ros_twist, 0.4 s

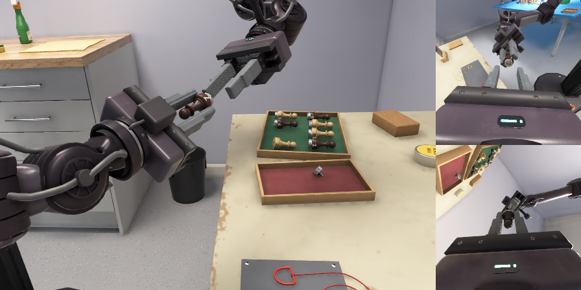R 444 285 192, -17 98 5, -80 -17 58, 26. L 437 341 201, 15 -92 -35, -97 -8 -23, 38. Camera 803 -10 350, -67 61 -43, 69 72 -5

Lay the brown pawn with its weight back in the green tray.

right_twist: {linear: {x: 0.002, y: -0.001, z: 0.001}, angular: {x: 0.28, y: -2.15, z: -0.29}}
right_gripper: {position: 0.000}
left_twist: {linear: {x: -0.002, y: -0.003, z: 0.009}, angular: {x: 1.12, y: 0.38, z: 0.20}}
left_gripper: {position: 0.038}
